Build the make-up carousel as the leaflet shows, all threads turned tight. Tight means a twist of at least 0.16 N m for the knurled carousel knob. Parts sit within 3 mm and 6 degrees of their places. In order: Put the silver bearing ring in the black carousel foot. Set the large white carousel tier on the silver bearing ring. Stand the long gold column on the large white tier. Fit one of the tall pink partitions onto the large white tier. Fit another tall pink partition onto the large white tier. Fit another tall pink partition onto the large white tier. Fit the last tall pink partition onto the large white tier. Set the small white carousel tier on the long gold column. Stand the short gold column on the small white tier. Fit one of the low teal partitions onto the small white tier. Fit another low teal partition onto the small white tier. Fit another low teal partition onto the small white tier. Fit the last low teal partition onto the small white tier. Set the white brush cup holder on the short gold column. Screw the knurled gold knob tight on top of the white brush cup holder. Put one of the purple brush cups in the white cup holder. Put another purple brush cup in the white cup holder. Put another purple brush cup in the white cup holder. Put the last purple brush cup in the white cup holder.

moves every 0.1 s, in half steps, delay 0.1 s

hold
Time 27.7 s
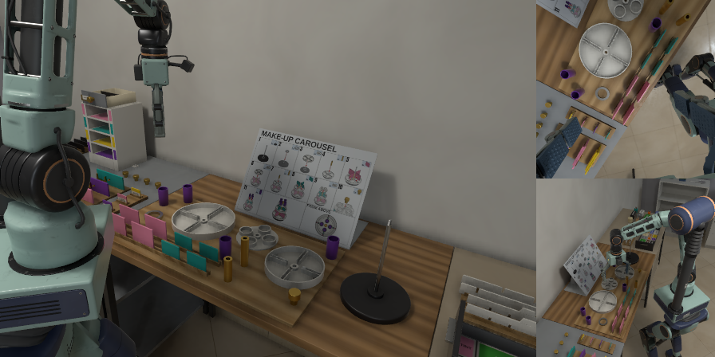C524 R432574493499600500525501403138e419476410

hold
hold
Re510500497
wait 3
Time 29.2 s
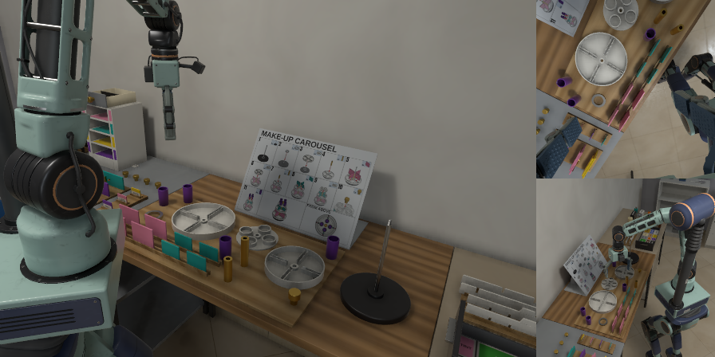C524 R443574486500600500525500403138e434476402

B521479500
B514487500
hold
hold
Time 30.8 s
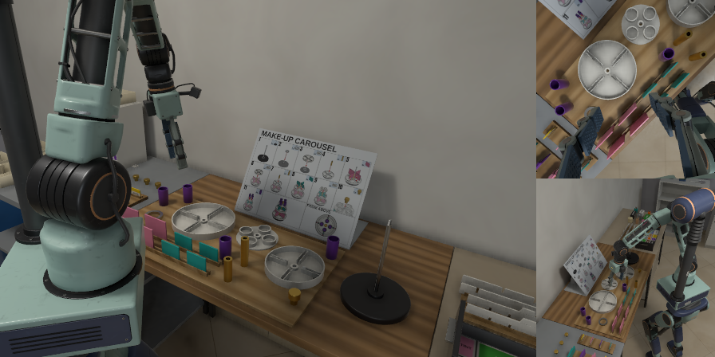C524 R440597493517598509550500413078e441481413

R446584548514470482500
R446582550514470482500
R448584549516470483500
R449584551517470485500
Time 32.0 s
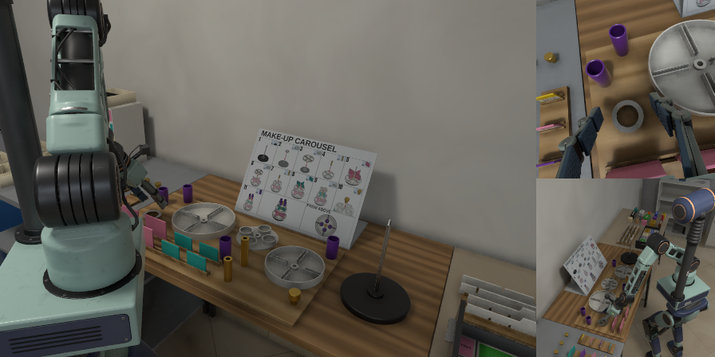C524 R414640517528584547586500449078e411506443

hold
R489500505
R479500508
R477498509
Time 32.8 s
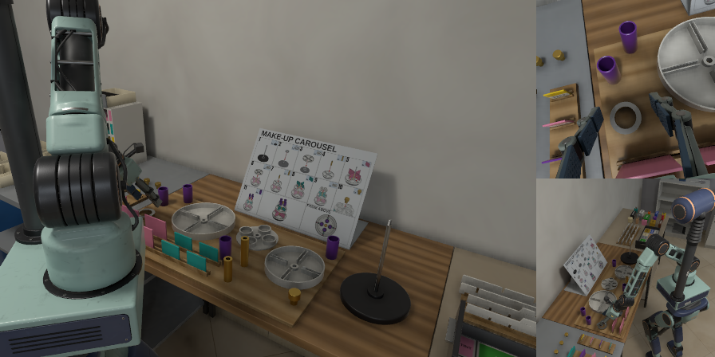C524 R410640519528584547586500449078e410507444

R500500500
R498504501
R492522502500498500500
R487542504
R488548503
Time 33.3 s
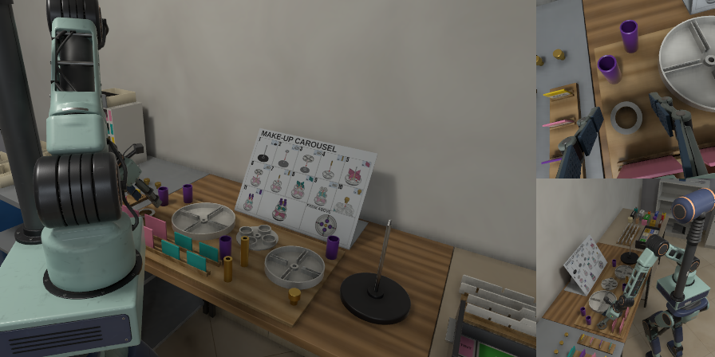C524 R409643519528584547586500450078e408511446

R495540503
R500524500
R500508500
hold
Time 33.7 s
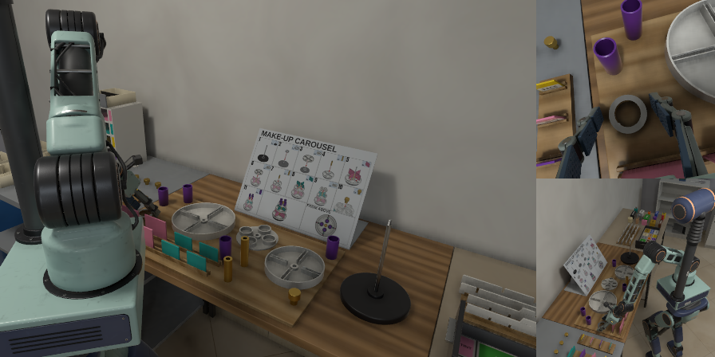C524 R407651520528584547586500450078e406515448

hold
hold
R500496500
R500476500
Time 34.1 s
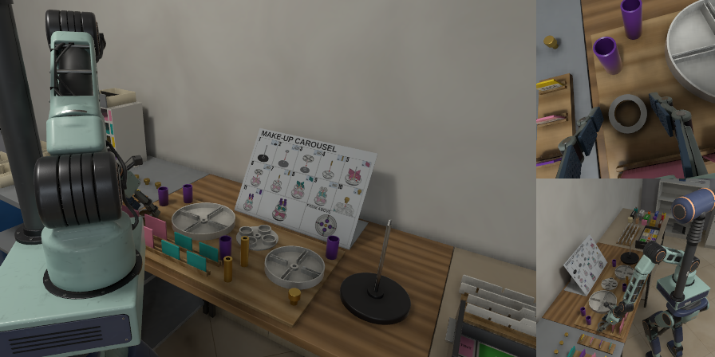C524 R407650520527584547587500450078e406514448

R499454498
R493430499
R488420499
R490432503
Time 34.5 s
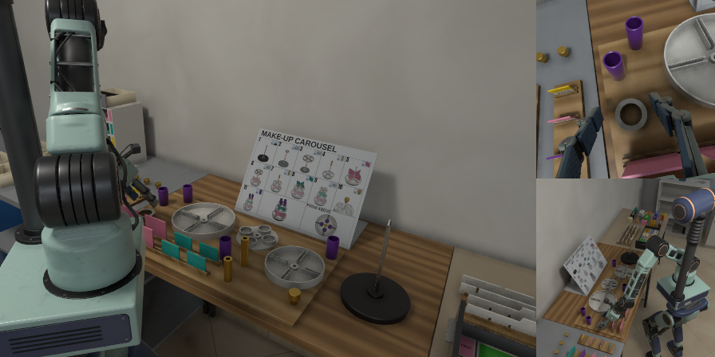C524 R406636520527584547587500450078e410505442

R495456507
R497478508
R499494503
hold
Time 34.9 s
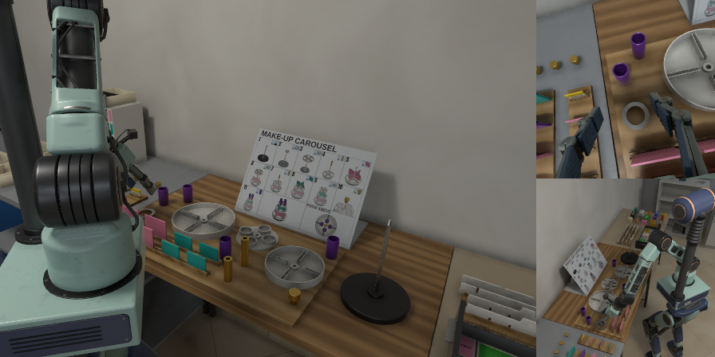C524 R405630521527584547587500450078e412502440

hold
R504524498502500499492
R505550497
R507572497500500500500
R511578495
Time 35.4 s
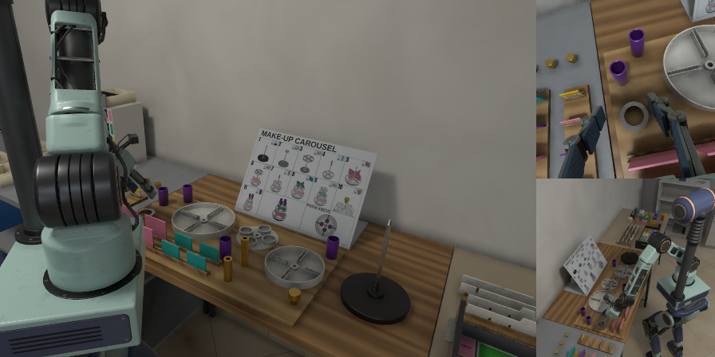C524 R406637520528583548587500450070e409508444

R506568495
R502546499
R500524500
hold
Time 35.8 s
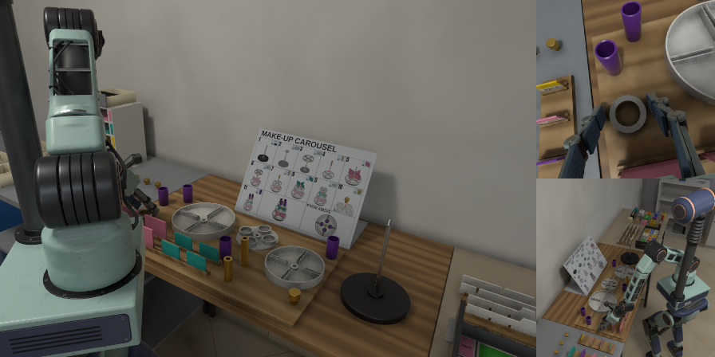C524 R407650520528584547586500450070e405515448

hold
hold
R500500500500500500460
R500500500500500500460
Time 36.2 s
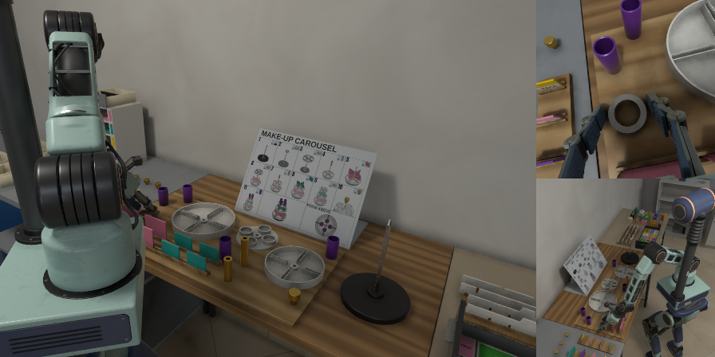C524 R407650520528584548586500450067e405515448

R500500500500500500460
R500500500500500500460
R500500500500500500490
R500500500500500500490
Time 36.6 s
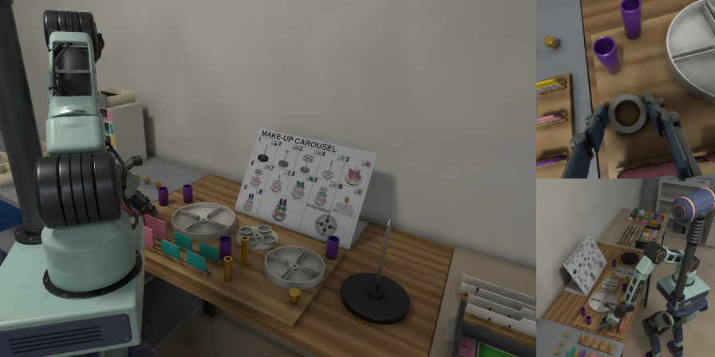C524 R407650520528584547586500450059e405515448

R500496500500500500490
R502474499500502500500
R510450493500504500500
R536442478500514500500
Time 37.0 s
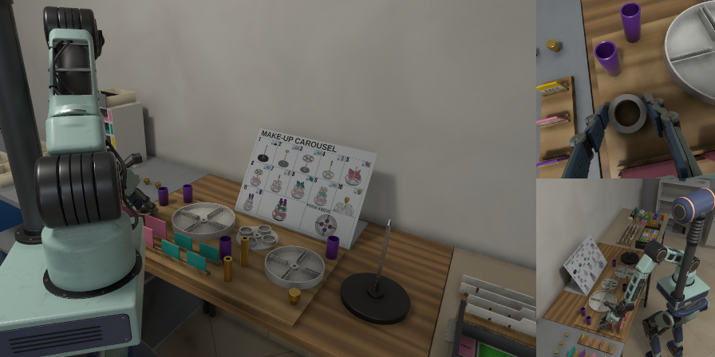C524 R408645519528583547586500449059e407511446

R564448463500524500500
R582456454500528500500
R590466452500528500500
R595470452498530501500
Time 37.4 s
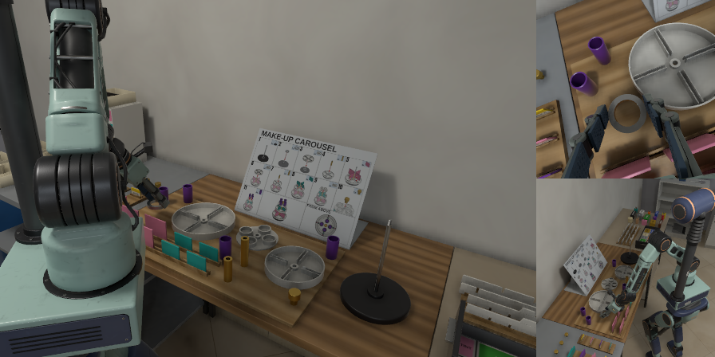C524 R425635510536583541574501433059e414501439

R592472451497530499500
R592472451499530498500
R593470453499530498500
R592470451500530500500
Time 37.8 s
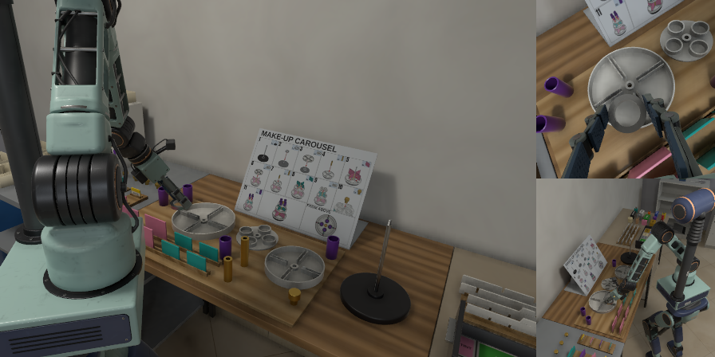C524 R445629500545584532558500418059e422494434

R592472451500530500500
R592472451499528498500
R592470451499528498500
R590470452500530500500
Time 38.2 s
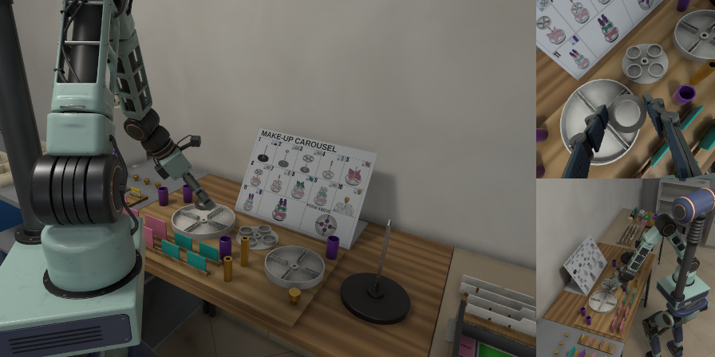C524 R466622489550584521539500408059e429489428

R592470451500530500500
R590472452499528498500
R592470451499530498500
R594470451500530500500
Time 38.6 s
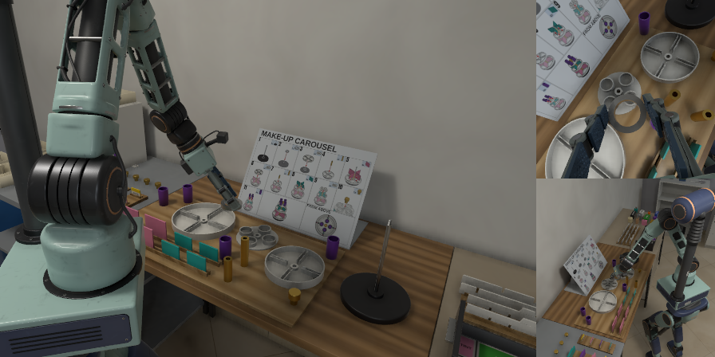C524 R486616478554584509517500401059e437486423

R592470451500528500500
R592470451499530498500
R591470454499530498500
R592470451500530500500
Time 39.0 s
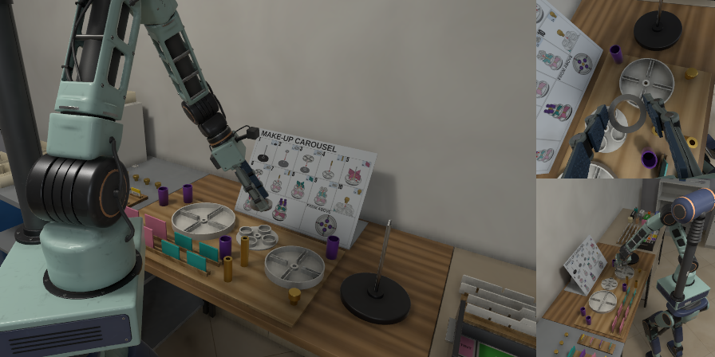C524 R506610468554584497495500400059e444484419

R594470451500528500500
R592470451499528498500
R590470452499530498500
R592470451501530497500
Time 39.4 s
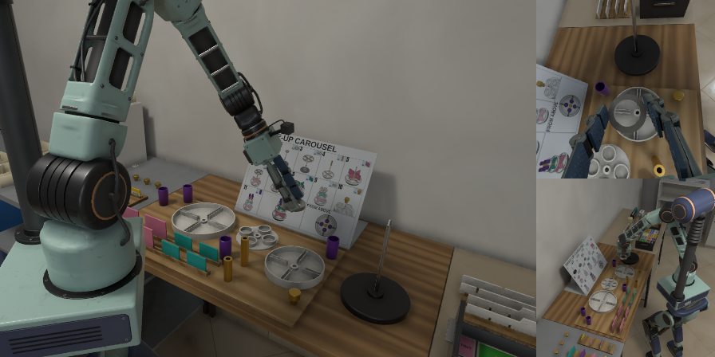C524 R527603458552584485472500404059e451484417

R592470451501528497500
R591470450500528500500
R589470451500528500500
R590472452499528498500
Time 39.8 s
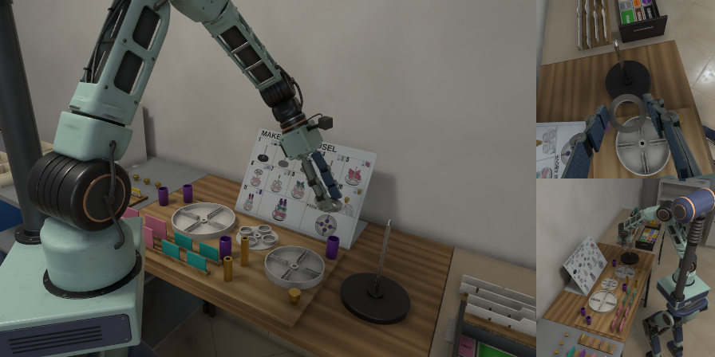C524 R547596447547584474452500412059e460487417

R590476452499528498500
R591480450499528498500
R587486450499528498500
R570492460501522497500
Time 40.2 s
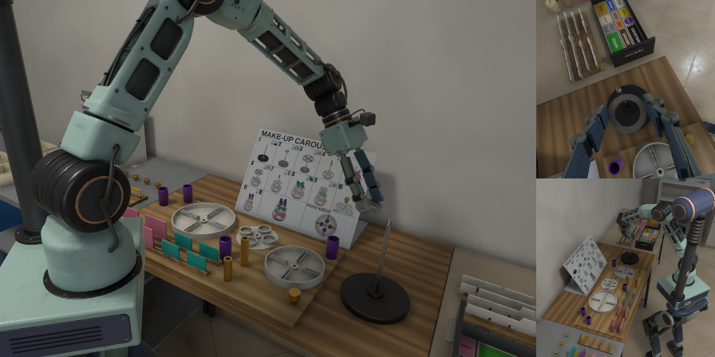C524 R567592436540584464434499425059e472494420

R549496472501514497500
R524496486499506498500
hold
hold
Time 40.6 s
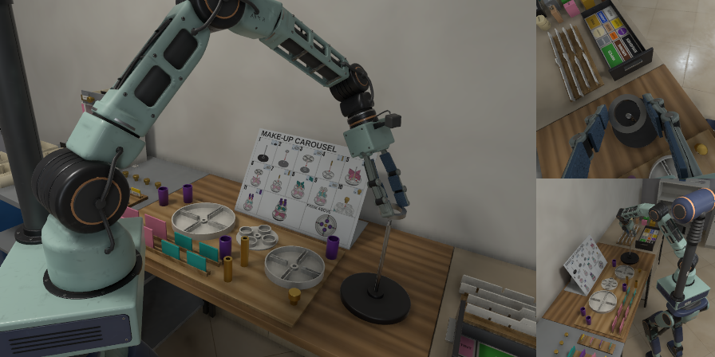C524 R574592433538584461429500430059e477497420

hold
hold
hold
R502522504
R503548505
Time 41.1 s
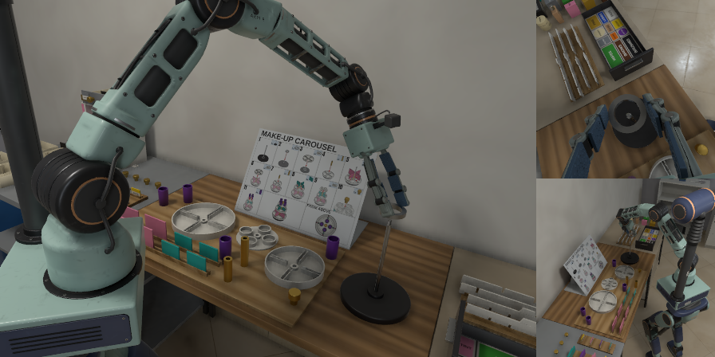C524 R574592433539584461429500429059e477498421

R503574505
R499588503
R500594500
R500592500
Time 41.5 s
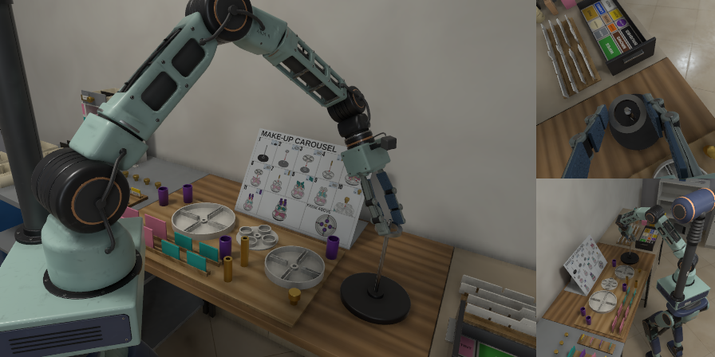C524 R574609434538584461429500430059e482505427

R500592500
R498594501
R498594501
R501586502e523550520
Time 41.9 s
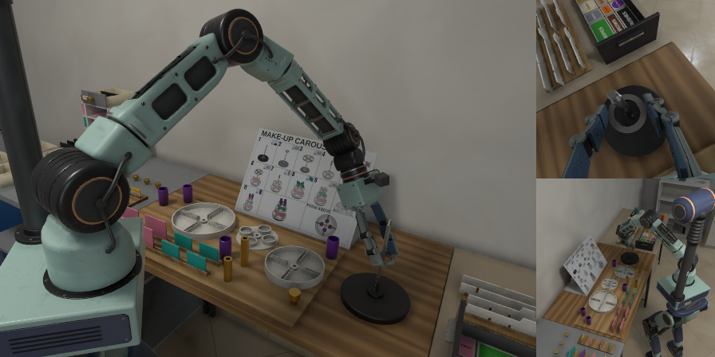C524 R574630434538584461429500430059e486516433

R500568500
R500544500
R498522501
hold
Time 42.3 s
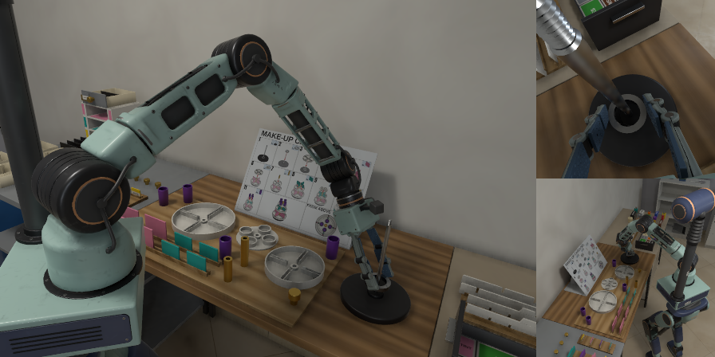C524 R574643434539584461429500430059e489523436

hold
hold
hold
R499508498
R498516496
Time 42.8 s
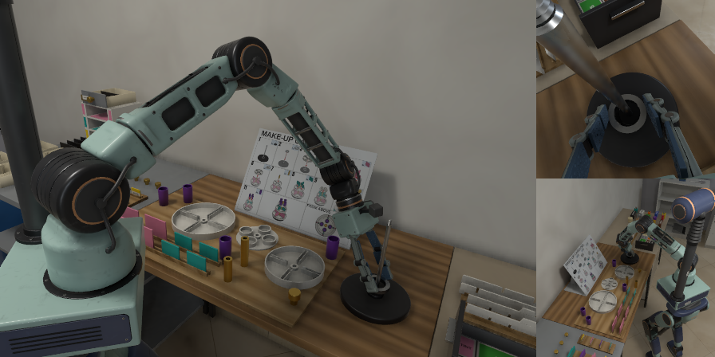C524 R574643434539584461429500430059e489524436

R499520498
R500516500
R500514500
R500514500
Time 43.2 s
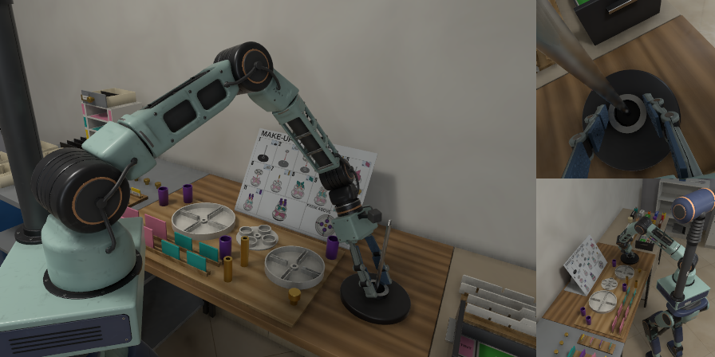C524 R574647433539584461429500430059e490526437

hold
hold
R500502500500500500515
hold
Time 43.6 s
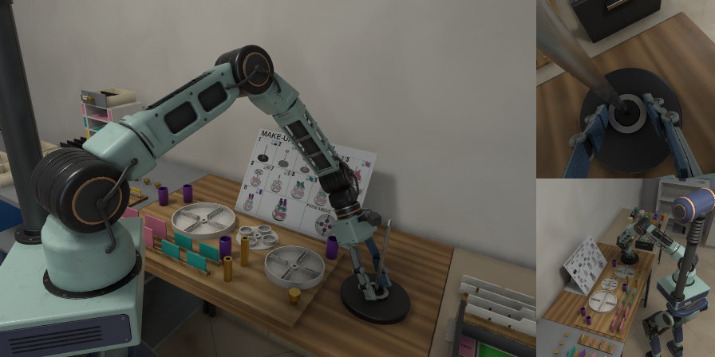C524 R574649433538584461429500430059e490527437

hold
R500498500
R498494501
R495474504
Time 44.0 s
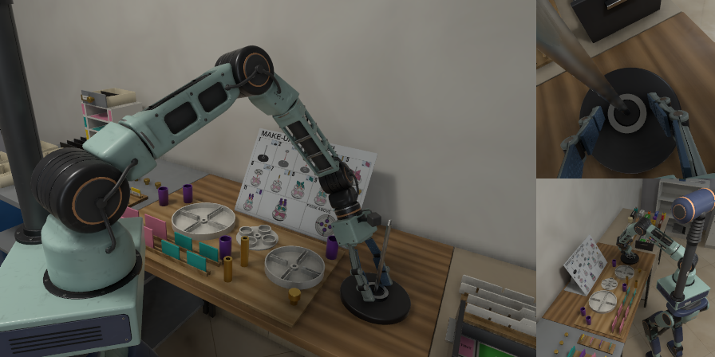C524 R574649433538584461429500430074e490527437

R491450509
R482428518
R473422526501498502500
R453436536502492504500
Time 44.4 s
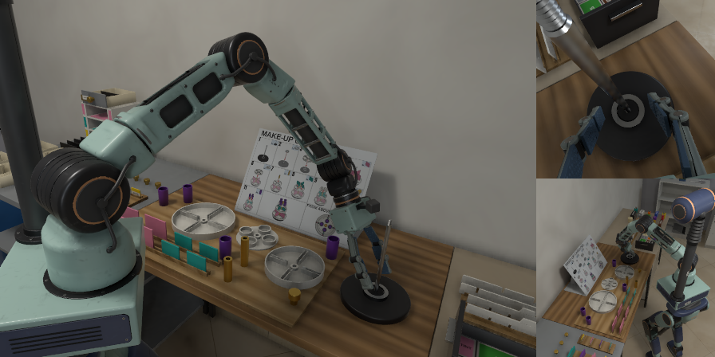C524 R571637436539584462429500429074e485517435

R433452545505486506500
R418474550507480510500
R411488554508476512500
R409496555509474514500e467456478
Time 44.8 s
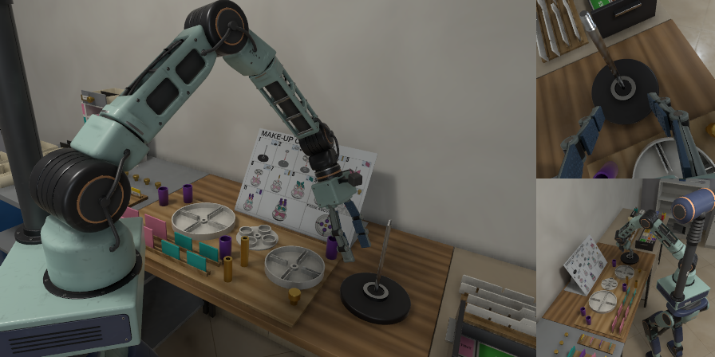C524 R555628446539587470439500421074e474504432

R409498555509474514500e473462475
R407500551507474514500
R405502552507472514500
R405502552507474514500
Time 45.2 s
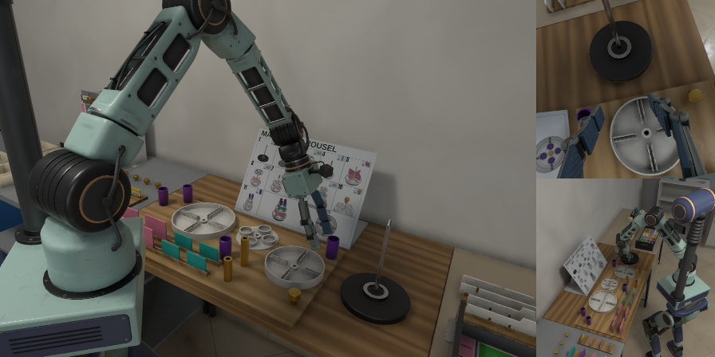C524 R535627457535592483456500410074e467497428

R408502549505474515500
R405504552503474516500
R406504549503474516500
R407502551503474516500
